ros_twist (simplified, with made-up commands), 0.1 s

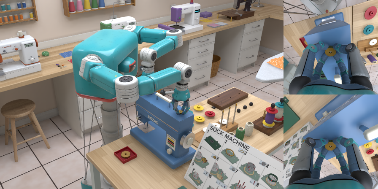R 485 -226 295, 1 0 -100, 37 93 1, 20, tips 0 -17 122, 16 0 123, 0 16 122, -17 0 123. L 277 -88 294, 0 0 -100, 4 100 0, 20, tips 0 16 123, 17 0 123, 0 -17 122, -16 0 123. Base. Camera 702 -1425 1058, -29 83 -49, 95 33 0

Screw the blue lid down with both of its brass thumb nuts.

right_twist: {linear: {x: 0.000, y: 0.000, z: 0.000}, angular: {x: 0.00, y: 0.01, z: 0.17}}
right_gripper: {position: 0.006}
right_thumb: {thumb_x: 0.000, thumb_y: -0.080, thumb_z: 0.030}
right_index: {index_x: 0.100, index_y: -0.010, index_z: 0.060}
right_middle: {middle_x: 0.000, middle_y: 0.080, middle_z: 0.040}
right_ring: {ring_x: -0.100, ring_y: -0.010, ring_z: 0.050}
left_twist: {linear: {x: -0.001, y: 0.009, z: 0.000}, angular: {x: 0.02, y: 0.02, z: 0.13}}
left_gripper: {position: 0.006}
left_thumb: {thumb_x: 0.000, thumb_y: 0.070, thumb_z: 0.020}
left_index: {index_x: 0.100, index_y: 0.000, index_z: 0.050}
left_middle: {middle_x: 0.000, middle_y: -0.080, middle_z: 0.041}
left_ring: {ring_x: -0.090, ring_y: 0.000, ring_z: 0.050}
cmd_vel: {linear: {x: 0.000, y: 0.000}, angular: {z: 0.00}}
